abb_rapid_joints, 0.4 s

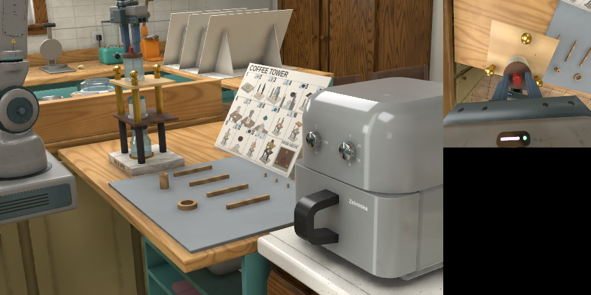R joints -16 4 6 102 -1 73 1, 444 152 1246, 2 0 -100, 37 -93 0, 31. Torso joints 599. Base. Camera -154 -1482 1422, 46 85 -27, 87 -48 -5
MoveAbsJ [-16.4,3.6,5.7,101.9,-0.5,73.5,0.6], vmax, fine, tool0;
g_MoveTo 30.5;
Set_torso [598.9];
Set_base [0.0,0.0,0.0];

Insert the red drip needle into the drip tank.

MoveAbsJ [-16.2,2.5,5.6,99.4,-0.4,77.0,0.5], vmax, fine, tool0;
Set_base [0.0,0.1,0.0];
